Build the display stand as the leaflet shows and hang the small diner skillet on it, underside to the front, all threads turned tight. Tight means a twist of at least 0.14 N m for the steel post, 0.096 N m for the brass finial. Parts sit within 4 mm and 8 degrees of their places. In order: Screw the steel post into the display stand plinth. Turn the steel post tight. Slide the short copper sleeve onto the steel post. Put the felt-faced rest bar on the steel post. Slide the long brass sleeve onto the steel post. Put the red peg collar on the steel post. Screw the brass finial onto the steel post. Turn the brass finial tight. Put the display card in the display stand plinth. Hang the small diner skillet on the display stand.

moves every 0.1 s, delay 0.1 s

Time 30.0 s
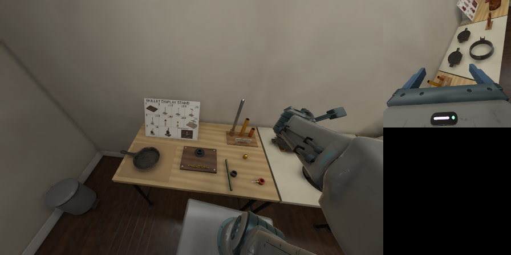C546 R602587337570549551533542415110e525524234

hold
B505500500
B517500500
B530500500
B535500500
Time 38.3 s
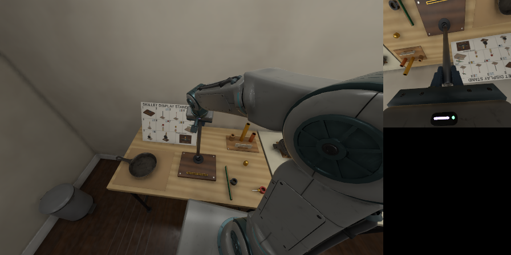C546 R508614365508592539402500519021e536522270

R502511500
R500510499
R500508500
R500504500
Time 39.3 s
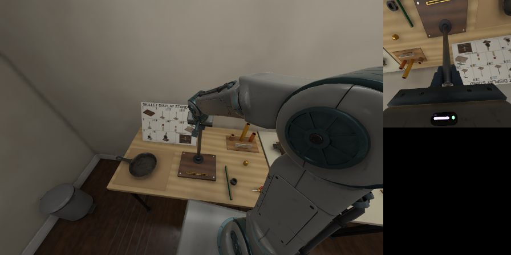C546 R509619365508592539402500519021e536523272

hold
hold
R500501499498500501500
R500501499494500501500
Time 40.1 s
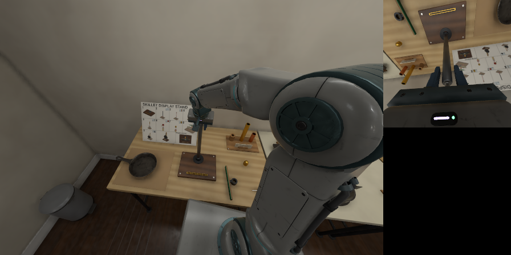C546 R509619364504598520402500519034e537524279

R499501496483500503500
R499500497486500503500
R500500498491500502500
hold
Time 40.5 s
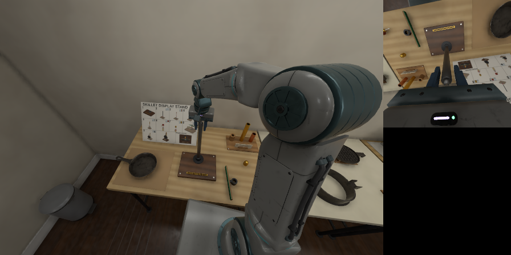C546 R508619363500600501402500519034e537527287

hold
R500500500500492500500
R500500499500482499500
R501500499500465499500
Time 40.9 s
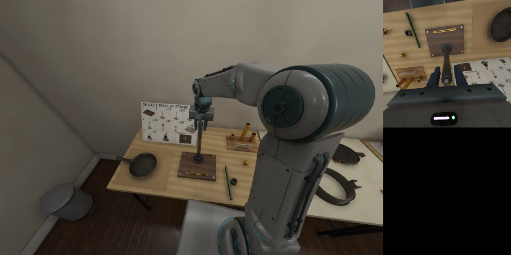C546 R508619363500600500400500508034e537527288

R500500499500451500500
R501500500500443500500
R500500501500441500500
R500500500500441500500
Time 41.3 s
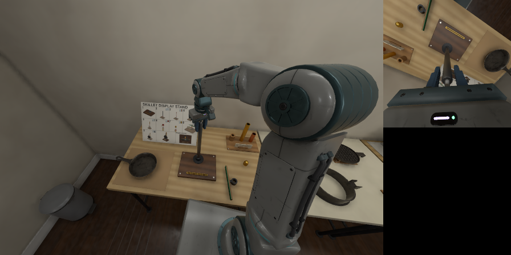C546 R508620363501600500421500439034e540527288

R500500500500441500500
R501500500500440500500e511501503
R500499500500440501500
R500499500500441501500
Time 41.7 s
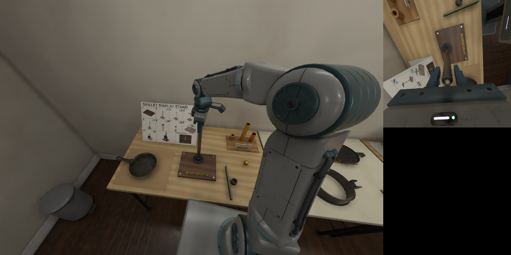C546 R508620363500600500493500400034e543528290

R500500499501441500500
R500500500501441500500
R500500500501441500500
R500500500500441500500
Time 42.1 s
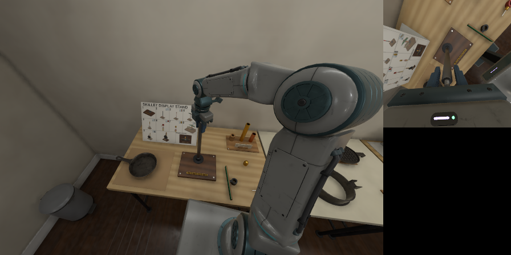C546 R508619363500600500569500427034e547528291

R500500500500441500500
R500500500500441501500
R500500500500445501500
R500500499500464500500
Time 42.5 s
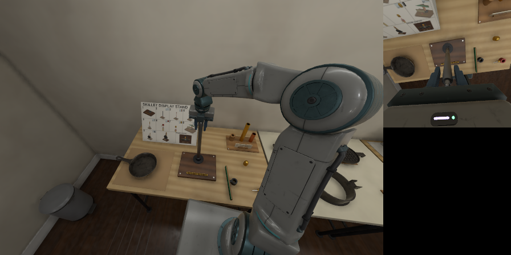C546 R508620362500600499600500500034e552530293

R500499500501485500500
hold
R500500500500500500466
hold
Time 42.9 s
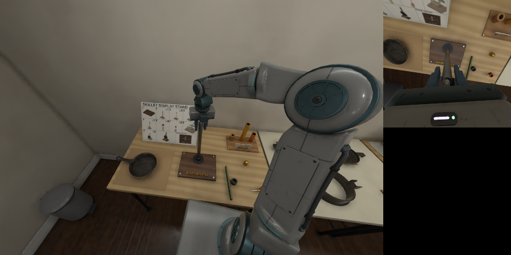C546 R508619363500600500599500513029e553530294

hold
hold
R500500500500504501500
R500500500500523501500
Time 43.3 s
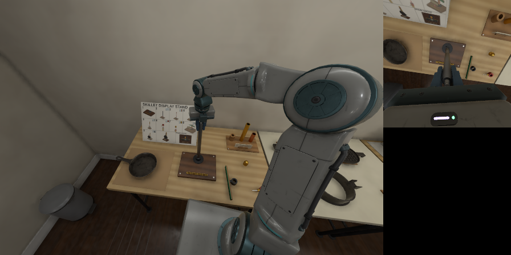C546 R508620362501600500599499512021e552530294

R500500500500544501500
R500500500500557501500
R500500500500559501500
R500500500500559501500
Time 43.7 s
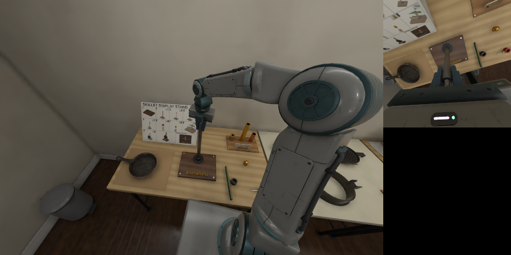C546 R508620362500600500589500453021e549529292

R500501500500559501500
R499501500500560500500
R500501500500560501500
R500501500500559501500
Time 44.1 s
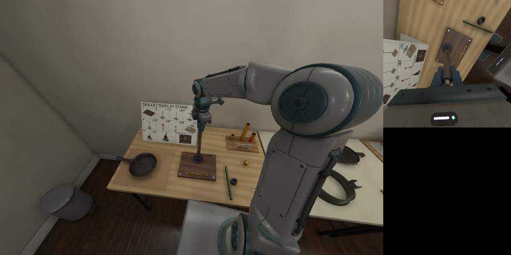C546 R508620362500600500515500401021e544527290

R500501500500559500500
R500501501500559500500
R500501501500559500500
R500501500500559500500
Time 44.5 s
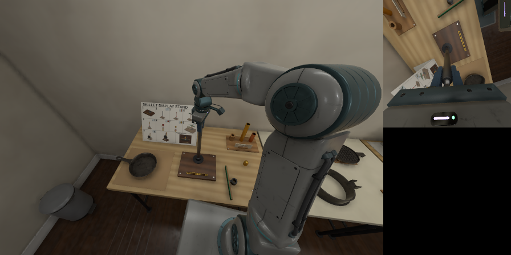C546 R508620363501600500437500422021e540527289

R500501500500559500500
R500501501500559500500
R500501501500560500500
R500501500500560500500
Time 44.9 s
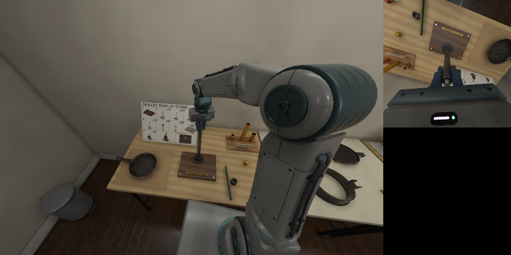C546 R508620363501600500400501494021e538527288

R500501500500559500500
R500501500500559500500
R500501501500559500500
R500501501500559500500
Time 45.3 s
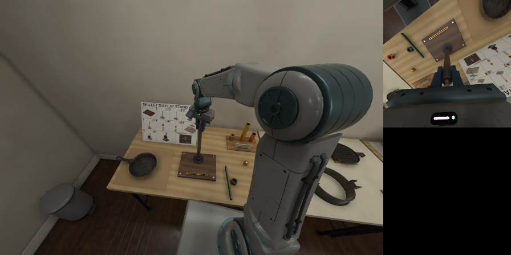C546 R508620362501600500428501570021e535527287

R500501500500559500500
R500501500500560500500
R500501500500556500500
R500501500500536500500
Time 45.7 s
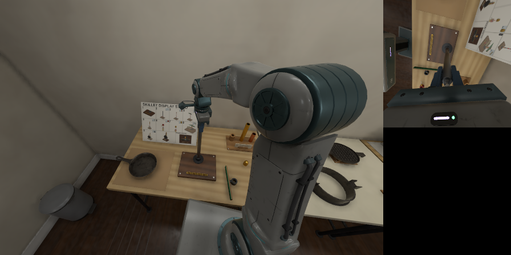C546 R508620362501600500502500600021e533527287

R500501500500515500500
hold
hold
R500501500500499501513
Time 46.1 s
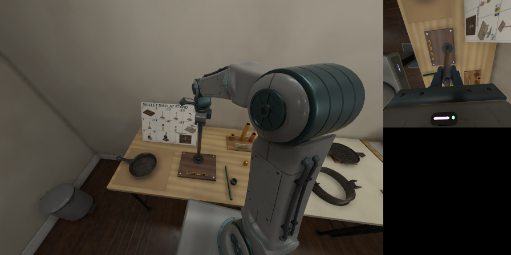C546 R508620362501600500516500599021e533527286

hold
hold
hold
R500499500500496500500
R501499500500477500500
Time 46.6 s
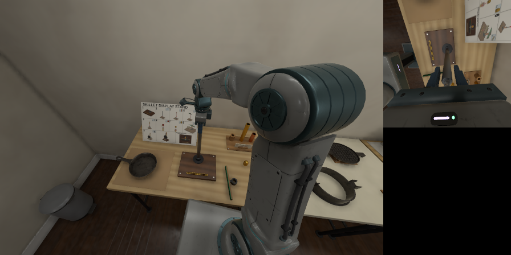C546 R508620362500600499515501599034e533527286

R501500500500456500500
R500500500500444500500
R500500500500442500500e508501503
R500500500500441500500
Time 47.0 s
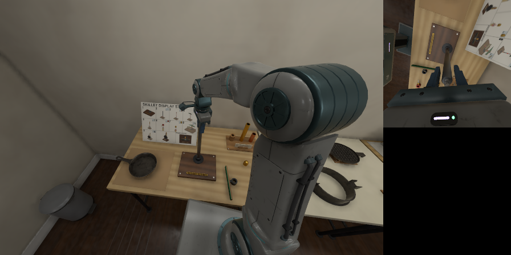C546 R508620362500600499456501590034e535527287

R501500500500441500500
R500500500500441500500
R500500500500441500500
R500500500500441500500
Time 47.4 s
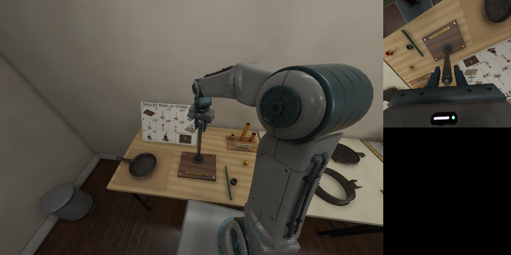C546 R508620362501600500404501528034e538527288

R500500500500442500500
R500500500500442500500
R500500500500441500500
R500500500500441501500
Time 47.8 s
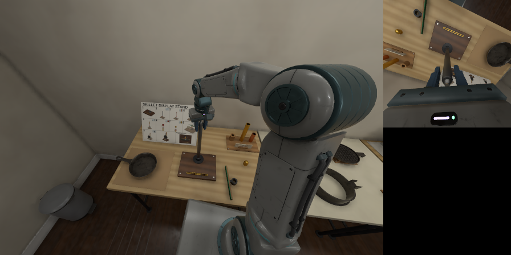C546 R508620363501600500414501449034e540527289

R500500500500442501500
R500500500501442500500
R500500500501441500500
R500499499500441500500
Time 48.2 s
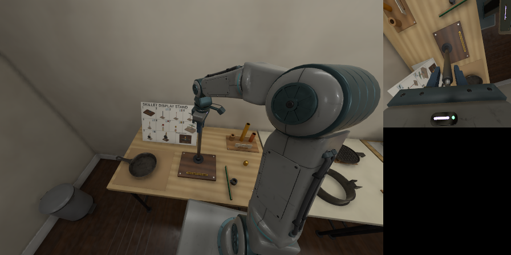C546 R508620363500600500479500402034e543527289

R500499500500441500500
R500500500501442500500
R500500500501442501500
R500500500500441500500
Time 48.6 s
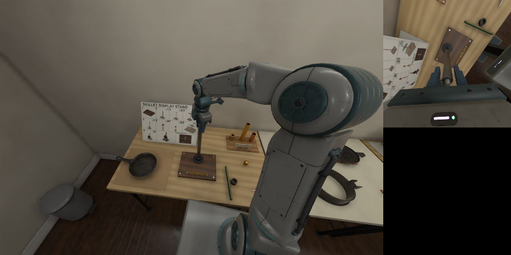C546 R508620362500600500557500418034e546528290

R500500500500441500500
R500500500501441500500e515504507
R501500499501445501500
R501499500500465500500
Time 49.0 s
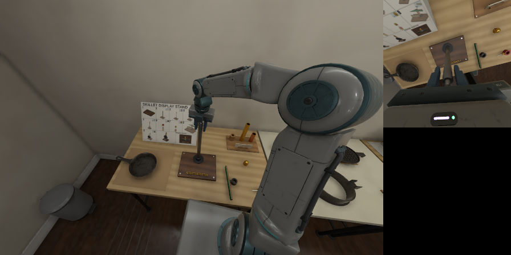C546 R508620362500600500599500487034e552529293

R500500500500486500500
hold
R500500499500500500466
hold
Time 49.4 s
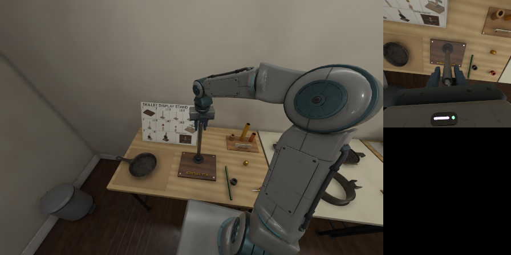C546 R508620362500600500600500508034e553530293

hold
hold
R500500501500504501500
R500500501500523501500
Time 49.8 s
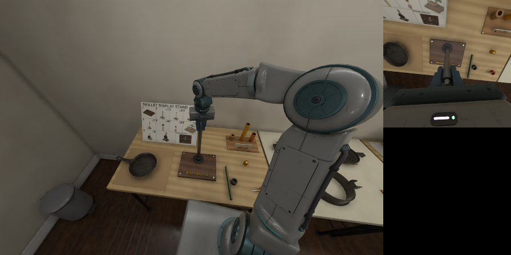C546 R508620362501600500600499508020e552530294

R499500500500544501500
R500500500500557501500
R500500501500559501500
R500501501500559501500
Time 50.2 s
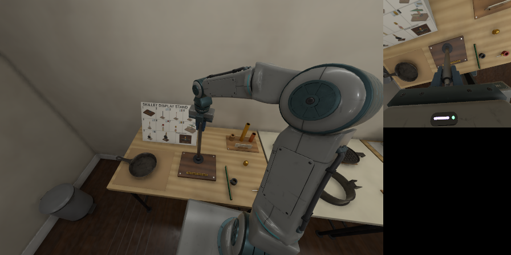C546 R508620362501600500591499459021e549529292

R500501501500559501500
R500501501500560501500
R500501501500560501500
R500501500500559500500
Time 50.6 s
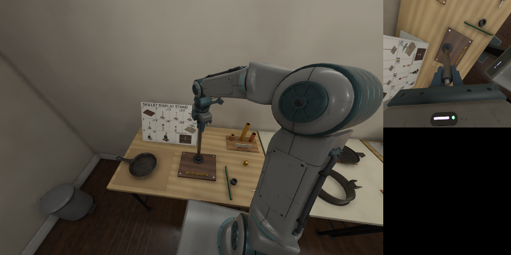C546 R508620363500600500520500402021e544528290

R500501500500559500500
R500501500500559500500
R500501500500559500500
R500501500500559500500
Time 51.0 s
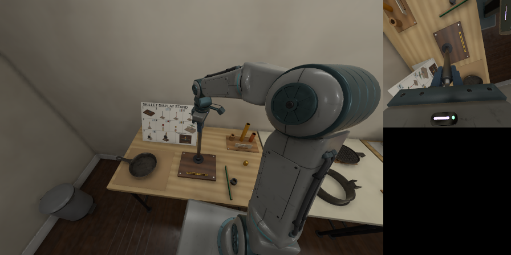C546 R508620362501600500450500413021e541527289

R500501500500559500500
R500501500500559500500
R500501500500559500500
R500501500500560500500
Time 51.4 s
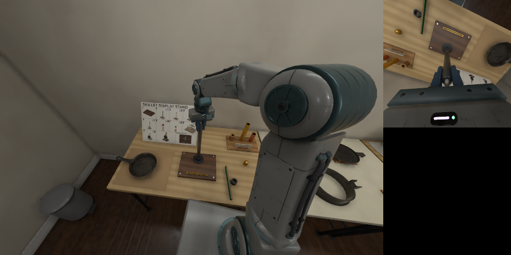C546 R508620362501600500401501488021e538527288

R500501500500560500500
R500501500500559500500
R500501500500559500500
R500501500500559500500
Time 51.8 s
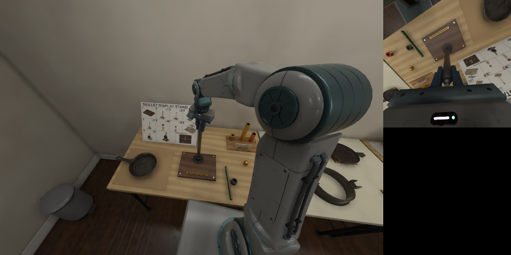C546 R508620362501600500425501566021e535527287

R500501500500559500500
R500501500500559500500
R500501500500556500500
R500501500500537500500
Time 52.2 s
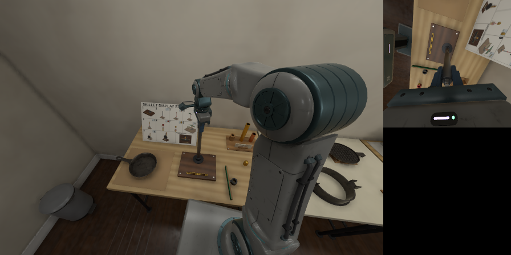C546 R508620362501600500497500600021e533527287

hold
hold
hold
R500501500500500500514
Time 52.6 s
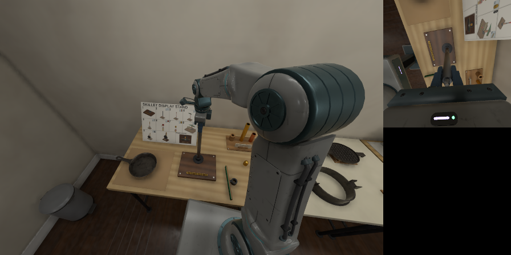C546 R508620362501600500520500598021e533527286

hold
hold
hold
R500499500500487500500
